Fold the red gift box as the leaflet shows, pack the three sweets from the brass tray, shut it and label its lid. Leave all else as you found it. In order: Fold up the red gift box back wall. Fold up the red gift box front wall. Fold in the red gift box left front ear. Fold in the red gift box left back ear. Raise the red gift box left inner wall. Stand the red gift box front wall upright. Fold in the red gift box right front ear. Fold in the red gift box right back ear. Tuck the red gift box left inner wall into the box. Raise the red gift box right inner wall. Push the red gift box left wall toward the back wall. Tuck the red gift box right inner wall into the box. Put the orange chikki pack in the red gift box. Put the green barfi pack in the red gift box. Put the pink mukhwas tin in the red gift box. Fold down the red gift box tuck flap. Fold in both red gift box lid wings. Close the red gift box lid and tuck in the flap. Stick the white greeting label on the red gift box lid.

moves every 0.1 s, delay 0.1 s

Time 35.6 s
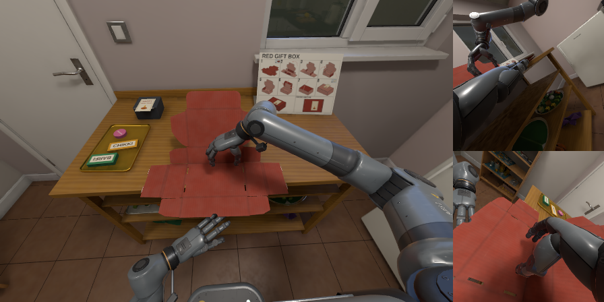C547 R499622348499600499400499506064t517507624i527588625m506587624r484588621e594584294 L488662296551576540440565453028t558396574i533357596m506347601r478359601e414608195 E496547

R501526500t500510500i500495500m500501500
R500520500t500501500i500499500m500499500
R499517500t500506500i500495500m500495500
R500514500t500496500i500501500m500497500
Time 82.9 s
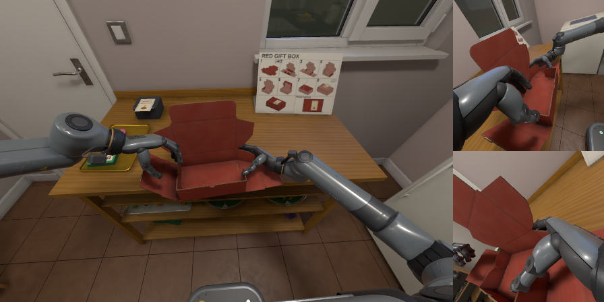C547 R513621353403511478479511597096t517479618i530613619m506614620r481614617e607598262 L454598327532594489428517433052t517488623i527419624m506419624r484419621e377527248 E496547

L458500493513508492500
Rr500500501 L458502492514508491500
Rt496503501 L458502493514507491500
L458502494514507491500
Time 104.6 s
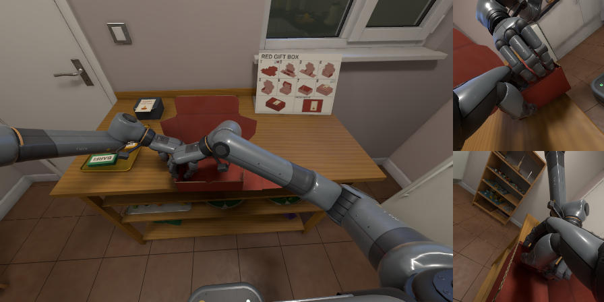C547 R463617335470595498405470497014t517531624i525563624m506561624r486563621e575598295 L457625352521598500402521501022t517473624i525434625m506434624r486434621e392542287 E496547

R501512501 Lt500495500i500505500m500505500r500505500
R501502501i499492498m500508503r500501500
R508492501 Lt500495500i500505500m500505500r500505500
R516481499i500499500 Lt500496500i500505500m500505500r500505500
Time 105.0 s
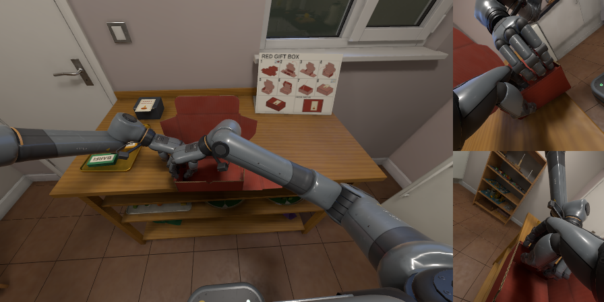C547 R464616334473596497404473498014t517531624i524557623m506566626r486563621e576596295 L457625352521598500402521501013t517469624i525438625m506438624r486438621e392542286 E496547

R529472498i501506502m500497499 Lt500496500i500505500m500505500r500505500
R540470497500501500500i501507502m500495498 Lt500496500i499505500m500505500r500505500
R547479499500502501500m500495498 Lt500499500i500501500m500501500r501506500
R551489501500503502500 Lt502484495i499508497m500503498r500502499
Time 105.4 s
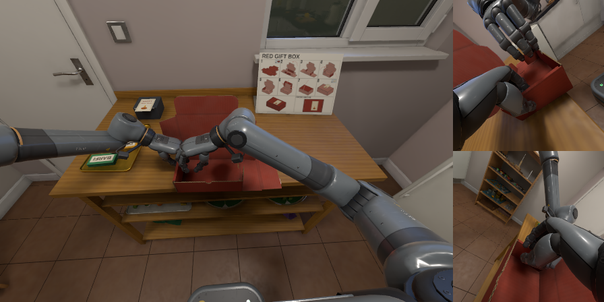C547 R478605334473596498404473499016t517531624i525561625m506565626r486563621e588593292 L457625352521598500402521501007t517467624i524443625m506443625r487443621e392542286 E496547

R553496502500505503500i500501500 L500501497500502500500t504470487i499515493m500507496r500505498
R553499502500505503500t500499500 L501500493500504500500t505461479i498521489m500510494r500506497
R554501501500505503500 L501500494t505464480m500510495r500505498
R554501502501505503500 Lt503472487i499518492m500508496r500503499
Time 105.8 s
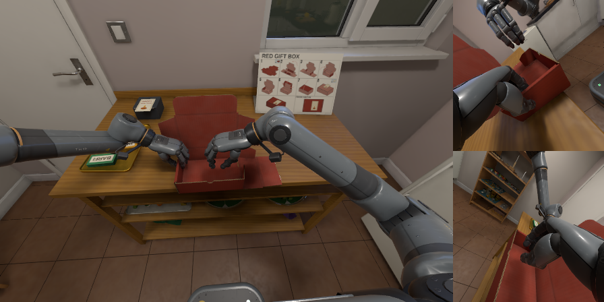C547 R501603334469595501405469505016t517531624i525563625m506563625r486563621e605591277 L457625350521598499402521504003t517463623i524443625m506444624r487445621e392542285 E496547

R553502503501505503500 Lt501491497i499506498m500503499r500501500
R552503505500505504500 L500500500t500501500i500499500m500499500r500499500
R550510513500505504500 Lt500502500i500499500m500498500r500498500
R546517521500505503500 Lt500502500i500498500m500498500r500498500
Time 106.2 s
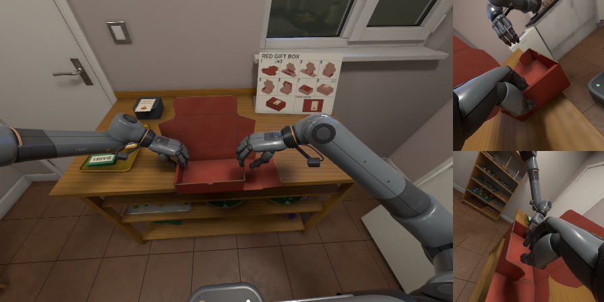C547 R524604336463593505408463512017t517530624i525563625m506563625r486563621e614590262 L457625350521598499402521504007t517465623i525441625m506443624r487444621e392542286 E496547

R537523529500504503500 Lt500502500i500498500m500498500r500497500
R529528534501503503500 L500498500t500505500i501494500m500494500r499493500
R525530536501503503500 L500488499t500511500i501489500m500489500r499488500
R522529537501503502500 L502478497t500502500i500498500m500497500r500496500
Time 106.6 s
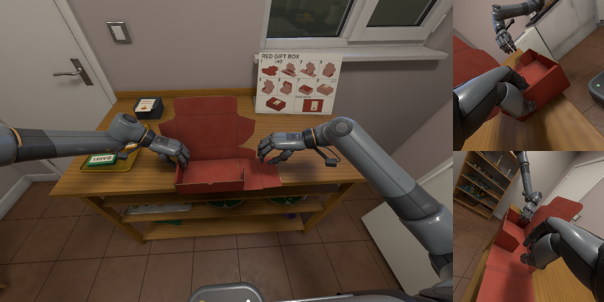C547 R539615349459591508411458517017t517530624i525563625m506563625r486563621e611594263 L457624350521598499402521504015t517469623i525437625m506438624r486438621e391540285 E496547

R515526540501503502500 L513475494499496503500t500505500i500496500m500495500r500495500
R508522543501502503500 L525478493499492507500t500508500i501493500m500492500r499492500
R502515537 L535487493499490510500t500515500i501486500m500486500r499486500
R499509527500500501500 L538499494499489512500t500517500i502484500m500483500r499484500
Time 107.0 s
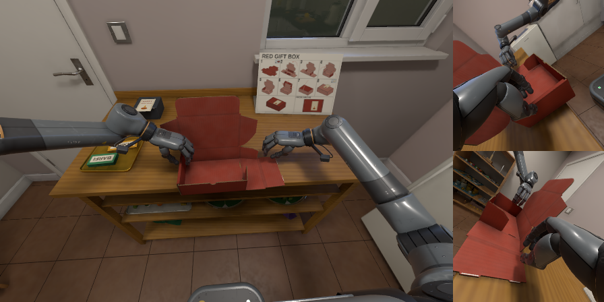C547 R545625367455589509413454519017t517530624i525563625m506563625r486563621e602596276 L465615347514599500401514496033t517478623i526428625m506428624r485429621e393531284 E496547

R499504515 L531517495499491509500r499488500
L519533497500494506500
R500500500501501500500 L508535498500497503500
L502529499
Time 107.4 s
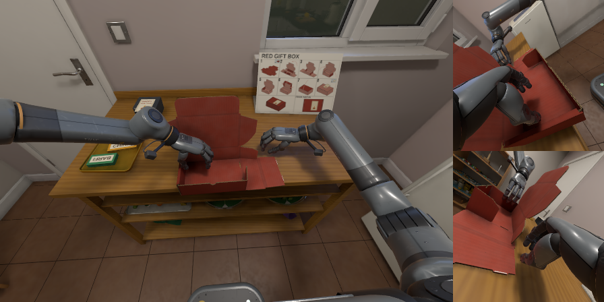C547 R544627372454588509414453519017t517530624i525563625m506563625r486563621e599596279 L476624345501600500401501484061t517492623i527415625m506414624r484414621e400531291 E496547

L500522499
L500517500
L500515500
L500513500
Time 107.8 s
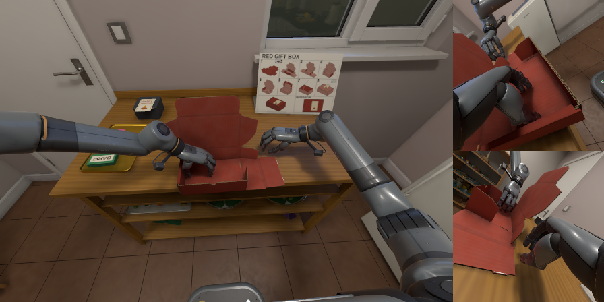C547 R544627372454588510414453519017t517530624i525563625m506563625r486563621e599596279 L476633345501600500401501484062t517493623i527415625m506414624r484414621e401537293 E496547

L498511499t499499500
Li500499500
L498511499t499498501
Lt499497501m500500501
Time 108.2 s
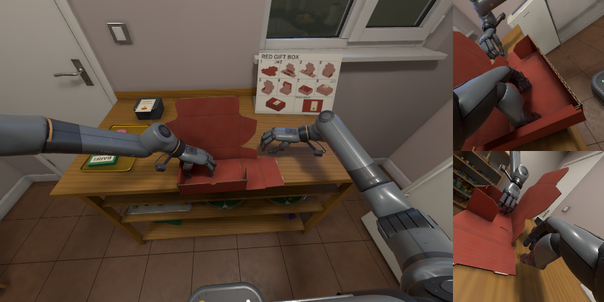C547 R544627373454588510414453519017t517530624i525563625m506563625r486563621e599596279 L476633346501600500401501483063t517494623i527415625m506414624r484414621e401537294 E496547

Li500499500
hold
Lt499496500m500499501
R499501503 Li500498500
hold
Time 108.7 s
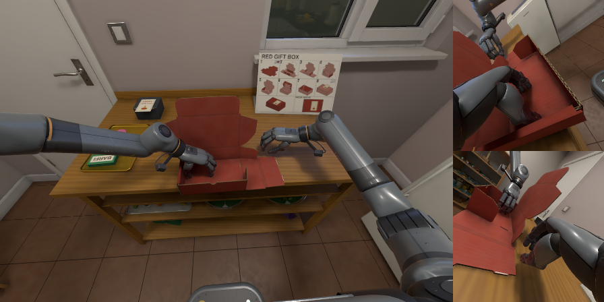C547 R544627373454588510414453519017t517530624i525563625m506563625r486563621e599596280 L477633346501600501401501483063t517494624i527415625m506414624r484414621e401537294 E496547

Lt499496500
Lt499495500
hold
L498513499t498495500
L498514499
L498515499t498494500
Lm500499501
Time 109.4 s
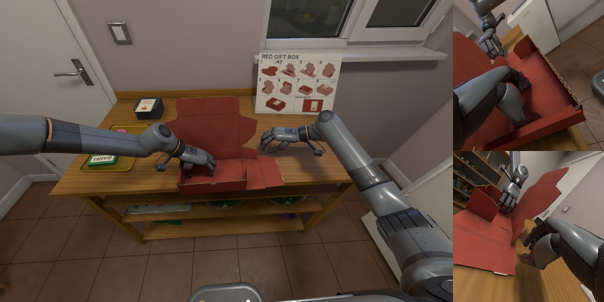C547 R544627373454588510414453519017t517530624i525563625m506563625r486563621e599596280 L477633347501600501401501483063t517494623i527414625m506414624r484414621e401537294 E496547

hold
Lt498493501
Li500500499
R494502504499498499500 L498513499
R483502506499495498500 L497509499t498492500
R477502506499494498500 L497505499i500500501
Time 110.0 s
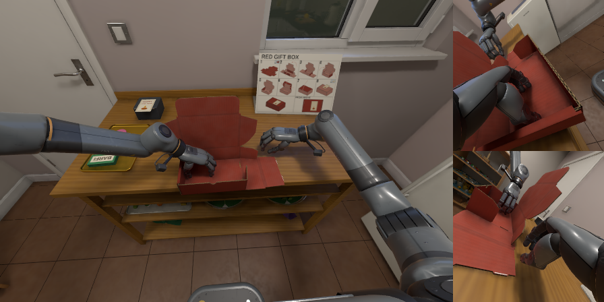C547 R542627374454589509413454517017t517530624i525563625m506563625r486563621e597596283 L476633346500600501401500483063t517494624i527414624m506414624r484414621e401536294 E496547

R479501502500495498500 L498501499
R487500497500497498500 L499499499m500500501
R495500492 Lt500497500
R500499489 Lt501501500m500501500
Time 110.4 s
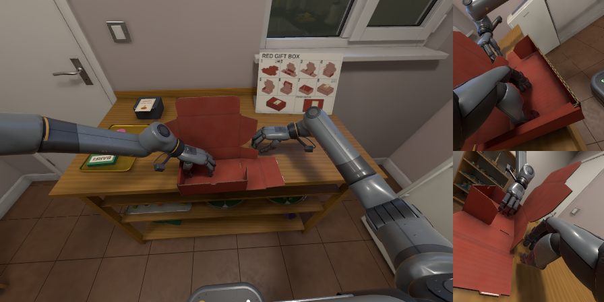C547 R535627372457590505411456512017t517530624i525563625m506563625r486563621e596596283 L476633345501600500401501484057t515487624i527414625m506413625r484414621e400536292 E496547

R502499489 Lt501505500
R501500492 L500502500t501505500m500501499
L500506500t501504500
R500501499 L500510500
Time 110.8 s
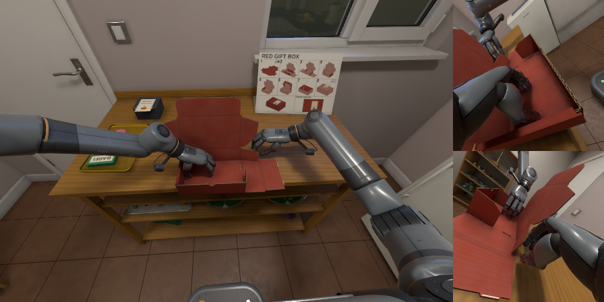C547 R535627369457590506411456512017t517530624i525563625m506563625r486563621e597597280 L476633345501600500401501484060t516491624i527414625m506414625r484414621e400537293 E496547

L499514500t501502500
L498515499
L497515499
hold
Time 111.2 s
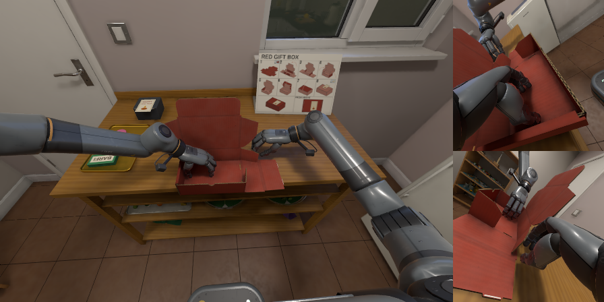C547 R535627369457590506411456512017t517530624i525563625m506563625r486563621e597597281 L477633346501600501401501484062t516493623i527414625m506415624r484414621e401537294 E496547

hold
Lm500498501
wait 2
R500502503
hold
R499502503 Lm500497501
Lt501500501
Li500500499
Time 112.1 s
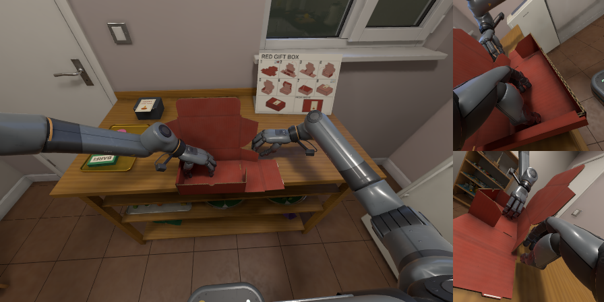C547 R535627369457590506411456512017t517530624i525563625m506563625r486563621e597597281 L477633346501600501401501484062t516493623i527414625m506415624r484414621e401537294 E496547

R499501501
R499500492500500497500 Lt502500500
R497499482501499493500
R490499470504497489500e520496480 Li500500501m500496501
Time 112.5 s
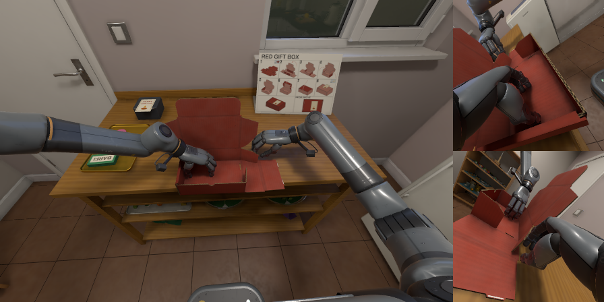C547 R535627365461592506409461511017t517530624i525563625m506563625r486563621e600597278 L477633346500600501401500484062t517493624i527414624m506415624r484414621e401537294 E496547

R483499464506496487500
R475501464507497486500
R467502470509498487500
R459503484510498490500 Lm500496502
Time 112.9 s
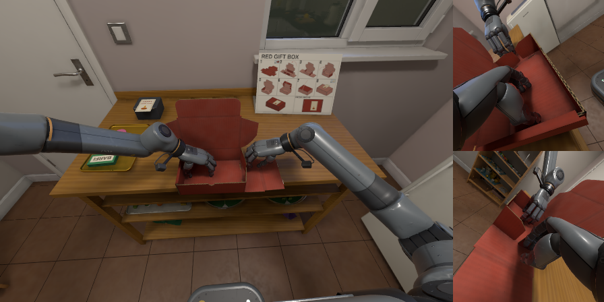C547 R525626350480597517402480504016t517530624i525563625m506563625r486563621e606595271 L476633346501600501401501484062t517493623i527414625m506414624r484414621e401537294 E496547

R455504499509498493500 Lt502499501
R460503513507498496500 Lm500496502
R470503520505499499500
R481503522 Lm500495501
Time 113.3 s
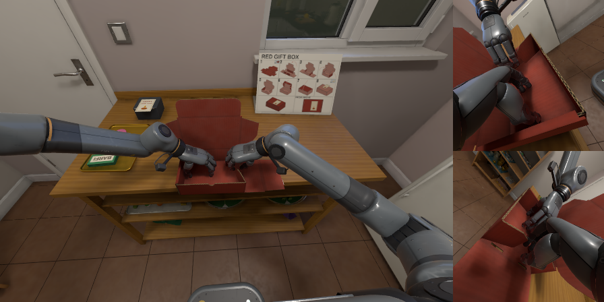C547 R509627353487595527401486500016t517530624i525563625m506563625r486563621e599598278 L477633346501600501401501484061t517492624i527414625m506414625r484414621e401537294 E496547

R488502520
R494501513
R498502506
Rr500503500 L498516497499500499500
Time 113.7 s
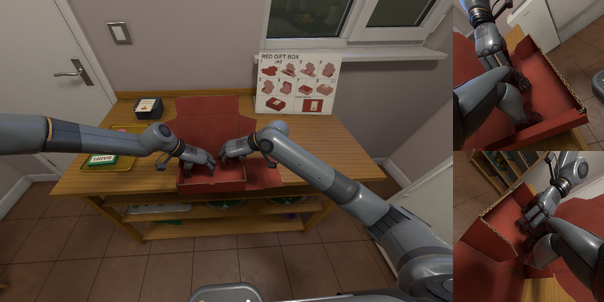C547 R506627357486595528401486500016t517530624i525563625m506563625r486561621e595598282 L476633347500600501401501483062t518493624i527414625m506413625r484414621e401537294 E496547

Lt500498500i500501500m500499500
Lt500494500i500503500m500502500
R500500502r500503501 Lt500489500i500506500m500503500
R501492498498500500500r500503501 Lt500490500m500503500
R503483493495500500500r500503501 Lt500491500i500504500
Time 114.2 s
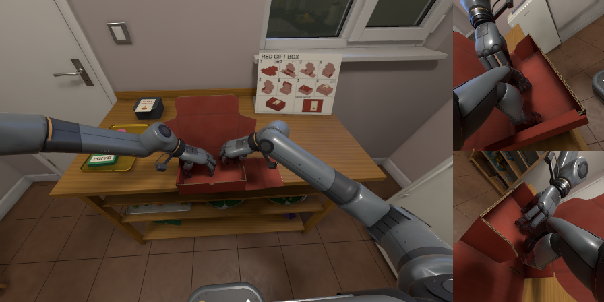C547 R506627357486595527401486500016t517530624i525563625m506563625r486564621e596597282 L476633347501600501401501483062t517493624i527415625m506414624r484414621e401537294 E496547

R506478492489499501500 Lt500493500i500503500m500502500
R510475493485498502500 Lt500494500i500502500
R516478492484498504500 Lt500496500m500501500
R522482489486501507500t500498500i500503500m500503500r500501500 Li500501500
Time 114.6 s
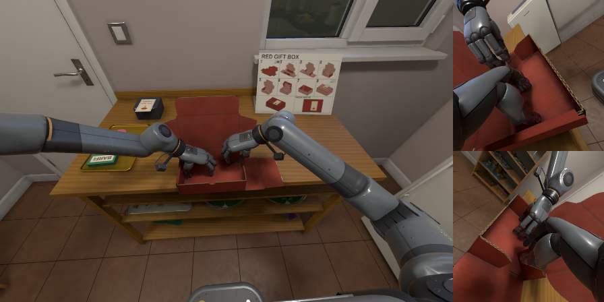C547 R510616352483598512401483501016t517530624i525563625m506563625r486565621e598593284 L477633347501600501401501483061t517493623i527415625m506415624r484414621e401537294 E496547

R529492486492505511500t500492500i501509500m500508500r499506500 L497515498t500497500
R534501484499508514500t500487500i501513500m500513500r499511500 Lm500500501
R537505483502510514500t500485500i501515500m500515500r499514500 Lt500498500i500501500
R537506483502511514500 Li500500501
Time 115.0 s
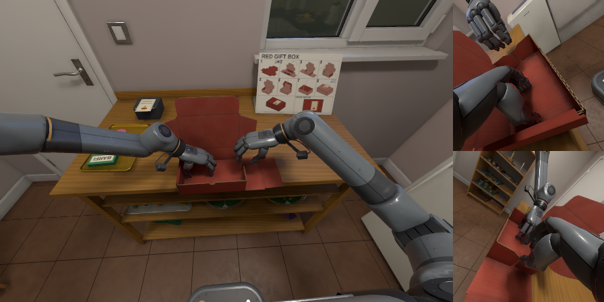C547 R523613344467594506406466510036t517521624i526573625m506573625r485574621e608596265 L476633347501600501401501483061t517493623i527415625m506415624r484414621e401537294 E496547

R536506484501510515500
R534506485502510515500 Li500499500m500499500
R532507485502510514500
R528510485503510514500
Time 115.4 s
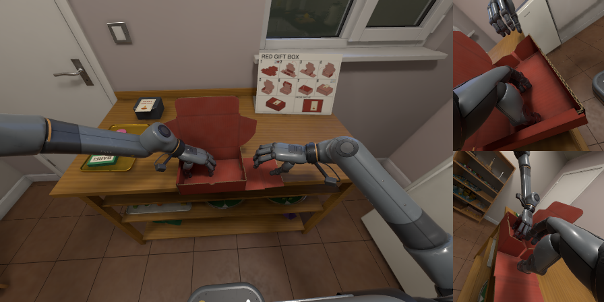C547 R538614337448584517419446523052t517513624i527581625m506581625r484581621e610600241 L476633347501600501401501483062t517493623i527415625m506414624r484414621e401537294 E496547

R520517486505510514500
R511524486506509514500
R506527487506509513500
R504527488507509513500 Lt500499501
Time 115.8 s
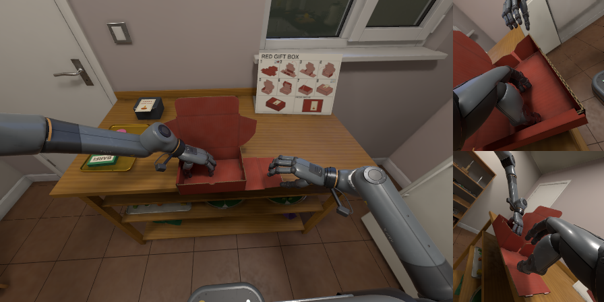C547 R545622330435569532437427528052t517513624i527581625m506581625r484581621e599608221 L476633347501600501401501483062t517493623i527415625m506414624r484414621e401537294 E496547

R504527488507509513500
R503527488507509513500
R503527489507509513500
R503527489508509513500
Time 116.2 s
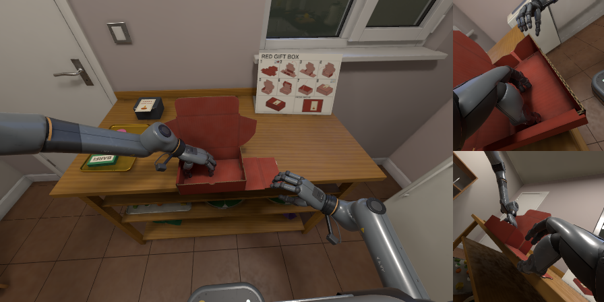C547 R547632324428550549457413526052t517513624i527581625m506581625r484581621e582614211 L476633347500600501401501483061t517493623i527415625m506414624r484414621e401537294 E496547

R502529490508509513500
R501532493507508513500e479508504
R498536503506504510500e494509519
R497537513505501507500e498512532
